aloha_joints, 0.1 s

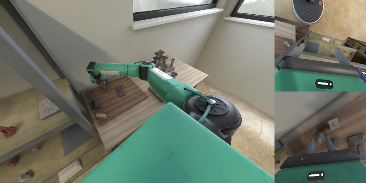R joints 73 25 -79 67 -119 81 69, 764 -201 911, 22 -11 -97, -45 -89 0, 37. L joints 128 70 -91 140 125 -102 73, 316 280 1222, 0 0 -100, 0 100 0, 110. Torso joints 689. Base. Head -41 48. Camera 114 -51 1478, 50 -44 -75, -66 -75 0
[2.238, 1.222, -1.594, 2.439, 2.188, -1.776, 1.281, 1.00, 1.268, 0.445, -1.387, 1.174, -2.074, 1.421, 1.208, 0.34, 0.689, 0.000, 0.000, 0.000, -0.718, 0.840]

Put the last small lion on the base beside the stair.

[2.238, 1.223, -1.594, 2.440, 2.188, -1.776, 1.281, 1.00, 1.245, 0.438, -1.395, 1.155, -2.088, 1.390, 1.207, 0.34, 0.689, 0.000, 0.000, 0.000, -0.718, 0.840]
